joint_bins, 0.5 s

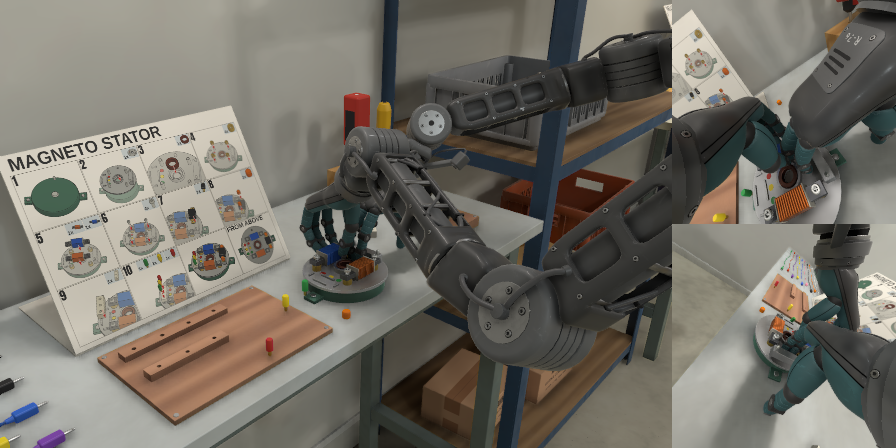R joints 71 11 -93 57 107 -42 -47, 606 62 36, 2 6 -100, 20 98 6, 87, tips 15 -4 125, 24 97 125, 6 99 125, -10 40 66. L joints 32 15 -29 85 16 -71 26, 644 128 52, 0 -8 -100, -100 7 0, 16, tips 10 -31 124, 22 -60 125, 3 -64 126, -13 -64 120. Torso joints 406. Base. Camera 19 872 529, 59 -70 -41, -76 -65 1

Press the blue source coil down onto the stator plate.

128 128 128 128 128 127 128 235 128 128 128 128 128 128 128 126 127 128 128 128 128 127 128 128 128 127 129 2 129 128 128 128 128 128 128 128 128 127 127 129 128 128 128 128
